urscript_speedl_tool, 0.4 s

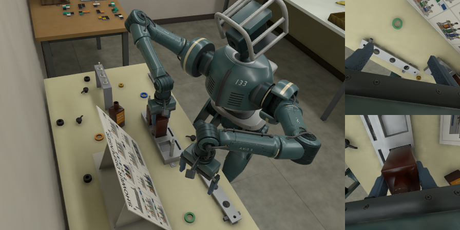R 27 886 876, -1 100 1, -92 0 -39, 51. L 151 786 521, 0 100 0, -74 0 68, 110. Base. Camera 995, 6 69 72, 100 -9 0

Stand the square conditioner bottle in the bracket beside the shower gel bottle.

speedl(in_tool([0.001, 0.000, 0.021, 0.00, 0.00, 0.00]), a=5) # right
rq_move(150) # right
speedl(in_tool([0.000, 0.000, 0.000, 0.00, 0.00, 0.00]), a=5) # left
rq_move(0) # left
set_base([0.000, 0.000, 0.000])
